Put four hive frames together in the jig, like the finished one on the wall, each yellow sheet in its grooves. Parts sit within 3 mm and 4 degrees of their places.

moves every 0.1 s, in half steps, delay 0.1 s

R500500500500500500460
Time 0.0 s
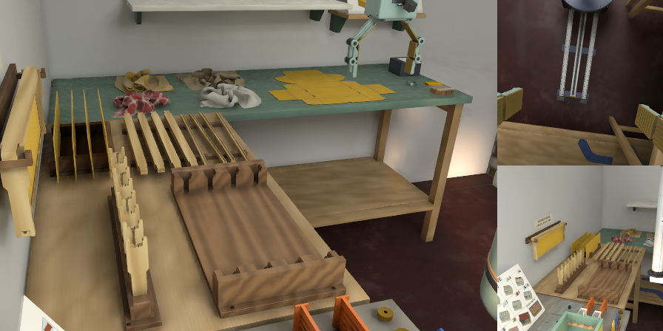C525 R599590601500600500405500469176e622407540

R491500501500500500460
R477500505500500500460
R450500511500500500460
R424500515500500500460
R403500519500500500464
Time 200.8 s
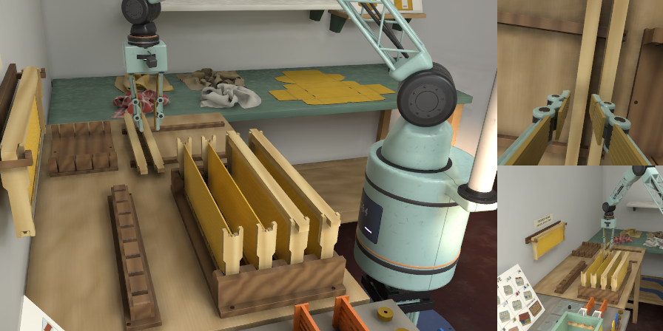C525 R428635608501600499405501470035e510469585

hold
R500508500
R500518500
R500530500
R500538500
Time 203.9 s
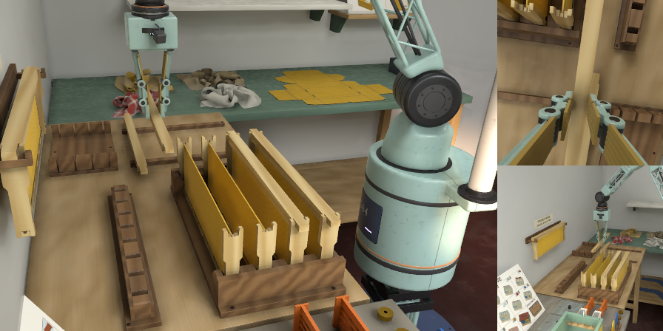C525 R443607558499600501405500470024e534448556

R549484398
R553484401
R556484403
R560486406
R565484408
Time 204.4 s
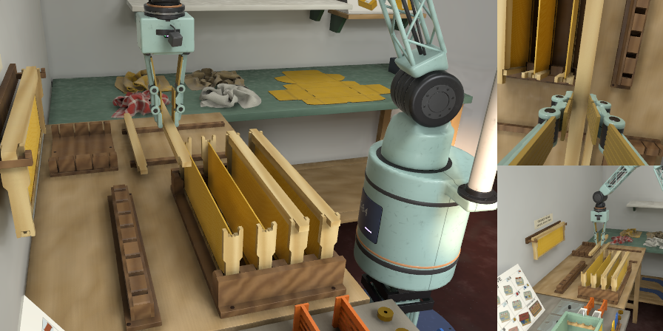C525 R456603532499600501405499470024e545443545

R567484410
R572484412
R574486414
R577488418
R575490417
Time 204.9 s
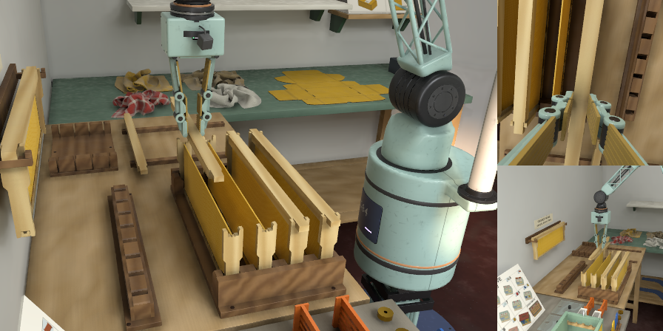C525 R474599509498600501405499470024e559437536

R577496418
R576504419
R569518428
R556530438
R536536461
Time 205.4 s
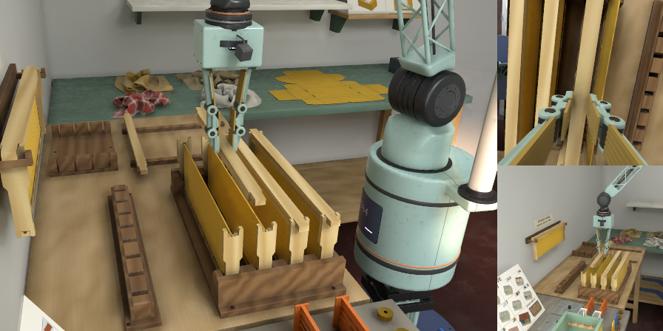C525 R492600489498600502405499470024e569435529

R516532482
R504520495
hold
R500500500
hold
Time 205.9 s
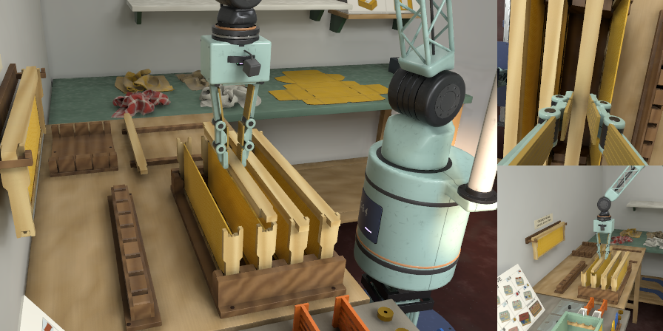C525 R495605485500600500405500470024e567436526

R500502500
R500508500
R500516500
R500522500
R500522500
R500520500
